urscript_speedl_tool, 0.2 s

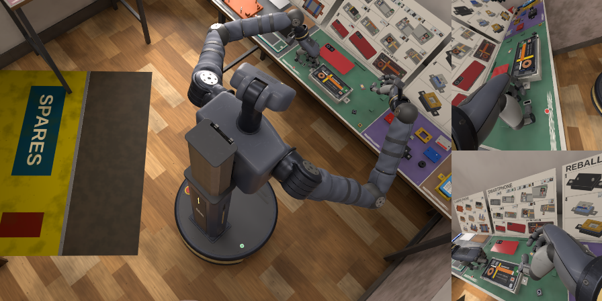R 610 1203 817, -54 59 60, 74 0 67, 10, tips 18 29 106, 18 65 108, 7 44 74, -10 40 66, -22 39 59. L 393 1360 1000, -7 99 -12, -91 -1 41, 13, tips 17 -27 107, 17 -67 108, 7 -43 73, -10 -41 63, -21 -39 58. Base. Camera 2164, 3 92 40, 100 -4 0

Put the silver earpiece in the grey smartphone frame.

speedl(in_tool([-0.002, 0.200, -0.003, -0.05, 0.12, 0.05]), a=5) # right
rq_move(229) # right
set_thumb([0.000, 0.000, 0.000]) # right
set_index([0.000, 0.000, 0.000]) # right
set_middle([0.000, 0.000, 0.000]) # right
set_ring([0.000, 0.000, 0.000]) # right
set_little([0.000, 0.000, 0.000]) # right
speedl(in_tool([0.001, 0.003, -0.010, 0.14, 0.01, -1.01]), a=5) # left
rq_move(217) # left
set_thumb([0.000, 0.000, 0.000]) # left
set_index([0.000, 0.000, 0.000]) # left
set_middle([0.000, 0.001, 0.006]) # left
set_ring([0.000, 0.001, 0.005]) # left
set_little([0.000, 0.000, 0.000]) # left
set_base([0.000, 0.000, 0.00])
